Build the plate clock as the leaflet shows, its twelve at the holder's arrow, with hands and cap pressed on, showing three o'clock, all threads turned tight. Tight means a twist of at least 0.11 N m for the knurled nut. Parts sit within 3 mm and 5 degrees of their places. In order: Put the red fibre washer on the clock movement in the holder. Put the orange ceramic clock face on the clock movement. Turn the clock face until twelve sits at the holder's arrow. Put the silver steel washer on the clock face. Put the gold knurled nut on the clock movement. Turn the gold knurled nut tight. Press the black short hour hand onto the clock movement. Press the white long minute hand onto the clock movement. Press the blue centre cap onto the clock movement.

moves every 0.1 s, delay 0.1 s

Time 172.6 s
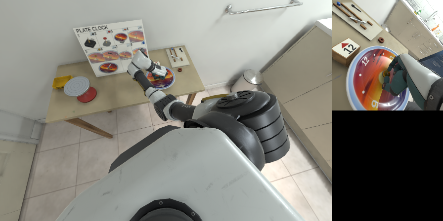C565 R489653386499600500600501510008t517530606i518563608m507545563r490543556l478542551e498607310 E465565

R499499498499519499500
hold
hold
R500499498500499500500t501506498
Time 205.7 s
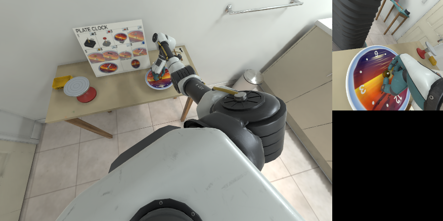C565 R488653387500600500432500426010t517528607i517564608m506543574r490540566l479539560e519594331 E465565

R501499498501524500500t500501499i501494499
R502499499501536500500t500500499i500497499
R502499499500547500500t501503498i501494497m500500497r500500498l500501498
R502499499500554500500t502508496i502492495r500500497l500500497
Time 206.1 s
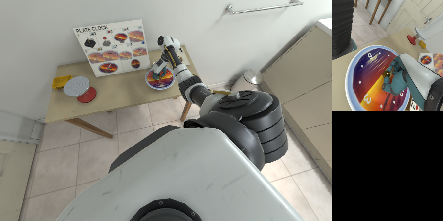C565 R488653387501600500407501464009t516529606i518562608m506543574r490540566l479539559e532605323 E465565

R502499499500557500500m500500497l501500497
R501499498501558500500t502509496i502489495m500500497r500500497l501500497
R501499498501558500500m500500497r500500497
R500499498501558500500m500500497l500500498
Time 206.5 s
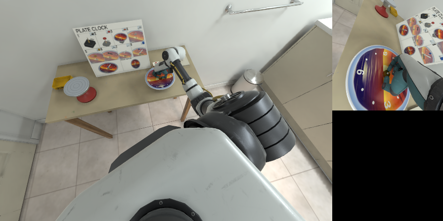C565 R489653387501600499408501539008t517530606i518562608m506544570r490540562l479539556e543616308 E465565

R500500498501558500500m500500497r500500497l500500498
R500500498501558500500
R500500498501558500500m500500497r500500497l500501498
R500500498501558499500
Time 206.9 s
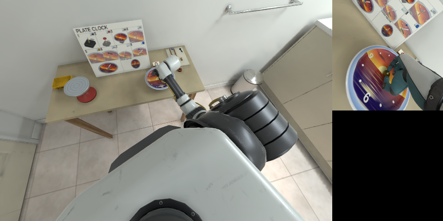C565 R489653387499600499463500593008t517530606i518562609m506544566r491540559l479540553e532623295 E465565

R499500498500558499500m500500497r499501498l500501498
R499500498500559499500
R499500498500559499500
R499500498500558498500m500501499r500501499l500501499
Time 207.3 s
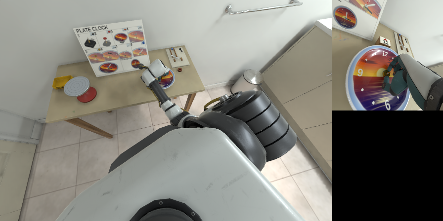C565 R490653387499600500539501592008t517530606i518562609m506544564r490541557l479541552e514622293 E465565

R498500499500559498500
R498500499500558498500
R498500499500557499500t501508496r500502499
R499499499499553499500
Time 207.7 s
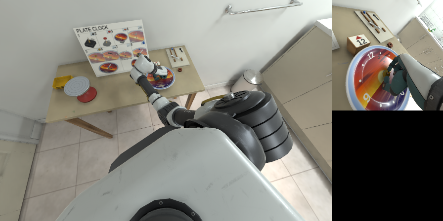C565 R489653386500600501593500537008t517530606i518562609m506545563r490542556l478542551e501612305 E465565

R499499499499547499500
R500499499499530499500
R500499499
hold
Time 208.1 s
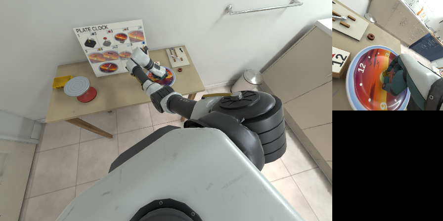C565 R489653386500600500600500493008t516530606i518562609m506545563r490543556l478542551e497603314 E465565

R500499499500500500500
hold
hold
R500499499499496500500t501505498i501493497
R500499498499491500500t500501500i500499500
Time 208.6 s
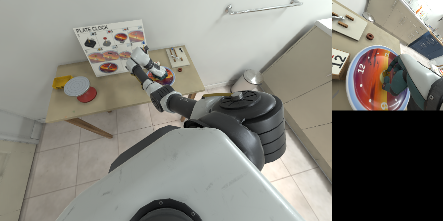C565 R489653386500600500600500493008t517530606i518562609m506545563r490543556l478542551e497603314 E465565

R500499498500484500500t500498500i500502500
R500500499500476500500t499496500i499504500
R500500499500463500500t499494501i499505500
R501499499500451500500t499496500
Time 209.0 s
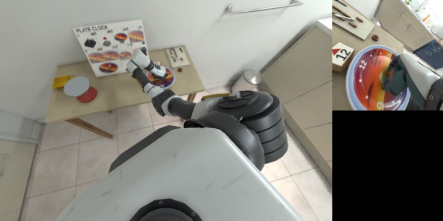C565 R489654386500600500598500518012t516528606i517565609m506545563r490543556l478542551e500610307 E465565

R501498499500445499500t500499499i500503499m500499504r500499502l500499502
R501498499501443499500t501501499i500501499m500500506r500498506l500498505
R501498500500443500500i500500499m500500507r500499505l500499504
R501499500500442500500m500500506r500499503
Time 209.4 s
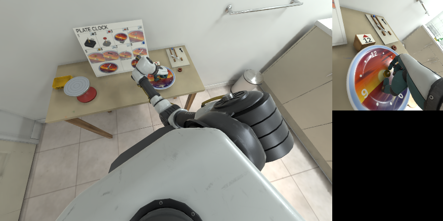C565 R490654386500600500560500580016t516525606i517569608m506544567r490541559l478540554e511621294 E465565

R500498501500444500500m500499505r500498504l501498503
R499499500500444500500m500499504l501498503
R499498500500443501500
R498498500500443501500r500500502l500500502
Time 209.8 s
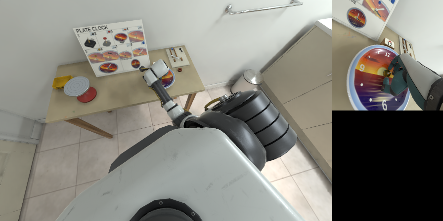C565 R490654387501600500486500599015t517526606i517568608m506543573r490539564l479538558e528624293 E465565

R499498500500443501500
R498499500499443501500l500501501
R498499500499443501500r500501501
R498498500499443500500
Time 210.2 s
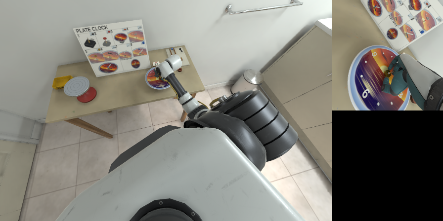C565 R489654387501600501421500561015t517526606i517568608m506543574r490540565l479539559e542619305 E465565

R498498500499443500500
R498497500499444501500
R498497499498449501500
R499497498499456501500
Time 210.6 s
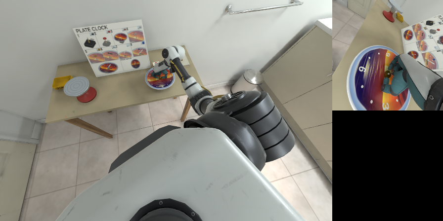C565 R488654387500600501401501490015t517526606i517568608m506543574r490540566l479539559e536609320 E465565

R499497497499472500500
R500498497500488500500
hold
hold
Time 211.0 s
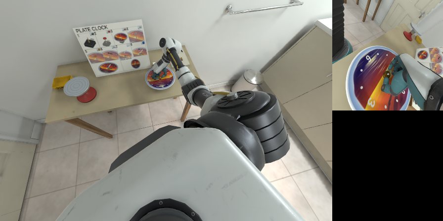C565 R488653386500600500410500457015t517526606i517568608m506543574r490540566l479539559e531605324 E465565

hold
hold
R499498500
R500498500
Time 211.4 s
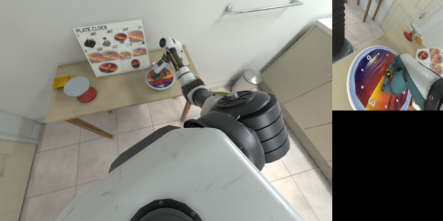C565 R488654387500600500409500458015t517526606i517568608m506543574r490540566l479539559e530604324 E465565

hold
hold
hold
R500499499500504500500t501505500i501495500
R500499499500509500500
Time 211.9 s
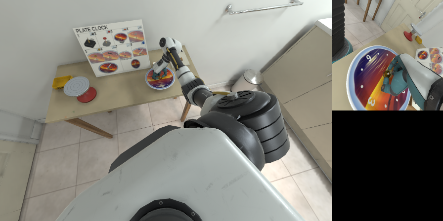C565 R488653387500600500409500458014t517526606i517568608m506543574r490540566l479539559e531604324 E465565

R500499498500516500500i501495500
R500498498500523500500t500497500i501495500
R500499498500536500500t500499500i500498499
R501499499501548499500t500503498i500496497m500500498r500500498l500500499
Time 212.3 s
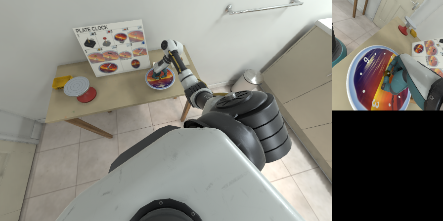C565 R488654387500600499402500482010t517528606i518563608m506543574r490540566l479539559e538610318 E465565

R502499499501556499500t501509497i501494496m500500497r500500497l501500497
R501498499501557500500i501492496m500500497
R501498499500557501500t501509497i502490496m500500497r500500497
R501498498500557501500m500500497r500500497l501501498
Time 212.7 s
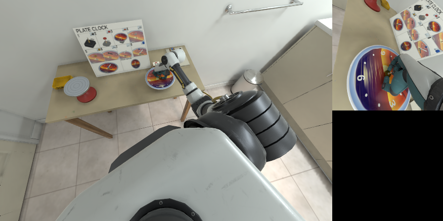C565 R489654387501600500415501553008t517530606i518563607m506543571r490540563l479539557e542619303 E465565

R501499498500557500500m500500497l501500498
R501499498501557499500m500500497r500500497l500500498
R501499498500558499500m500500497l500500498
R500499498500557499500m500500497r499500497l500500498
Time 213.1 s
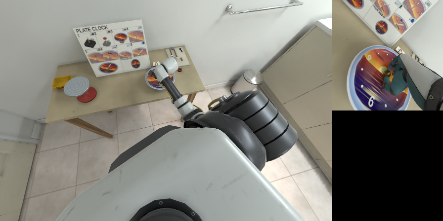C565 R489654387500600500476500597008t517530606i518563608m506543567r491540560l479539554e527624292 E465565

R500499498500558499500
R499499497500555499500m500501497r500501498l500501498
R499499498500543499500
R500499498500530499500
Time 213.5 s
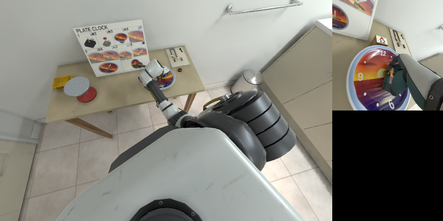C565 R490654387499600500550500587008t516530607i519563608m507544564r490540558l479540552e511620294 E465565

R500499498500521499500t504509496m500501499r499501499l500501499
R500499498500519500500
R500499498500519500500
R500499498500519500500r500502499l500501500
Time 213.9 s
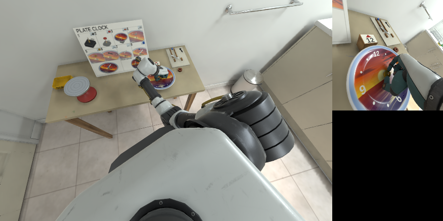C565 R490654386500600500573500568008t516530607i519563608m506545563r490541556l478541551e506617298 E465565

R500499499500519500500
R500498499500495500500
hold
hold
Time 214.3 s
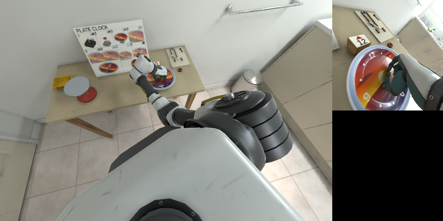C565 R490654386500600500578500562008t517530607i518563608m506545563r490543556l478542551e506617298 E465565

hold
hold
R499498499500506500500t502511494i501489495
R499498499500512500500t502512493i502488494
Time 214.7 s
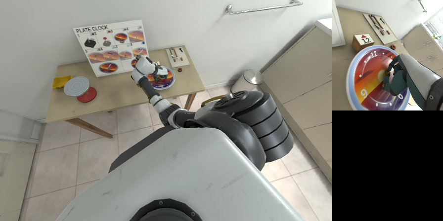C565 R489653386500600500578500563008t517530607i518562608m506545563r490543556l478542551e505617299 E465565

R499498499500519500500t503513493
R499498499500523500500i502487494
R498498499500525500500
R499499498500525500500
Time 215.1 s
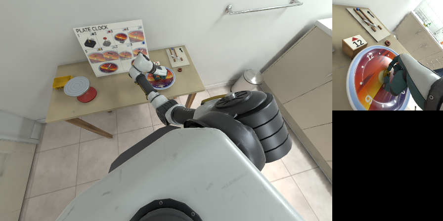C565 R489653386500600500593500538008t516530607i518563608m506545563r490543556l478542551e501612304 E465565

R499499498500520500500
R499499498500513500500
R499499499500509500500
R499498499500509500500
